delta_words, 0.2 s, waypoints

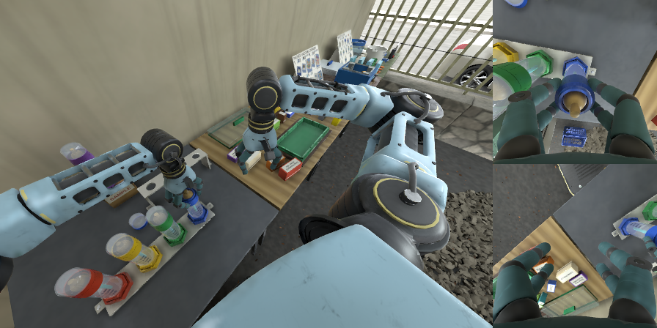R 33 370 321, 0 100 0, -97 0 -22, 68, tips 18 -42 131, 19 42 131, -19 42 131, -19 -42 131. L -190 476 273, 0 100 0, 51 0 86, 34, tips 19 25 130, 19 -26 131, -19 -26 131, -19 26 131. Base. Camera 634, 0 76 65, 100 0 0

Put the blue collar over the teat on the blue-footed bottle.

R down 1 ccw 1 open 1t500499500i500501500m500501500r500499500 L down 4 cw 62 close 14t499483494i502526491m502526491r502474491 B500500500
